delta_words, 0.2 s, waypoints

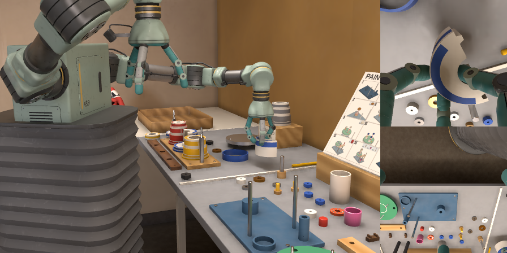R -95 103 961, 0 100 0, 22 0 98, 142, tips 0 -82 147, 71 41 147, -71 41 147. L 248 367 1435, 0 100 0, 88 0 47, 31, tips 0 25 147, 21 -11 146, -20 -11 145. Base. Camera 473, 0 21 98, 100 2 0

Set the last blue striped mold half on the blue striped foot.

R right 0i500500500 L left 18 up 22 near 5 tipaway 0 close 15t500489495i490507496m509508495 B500500500
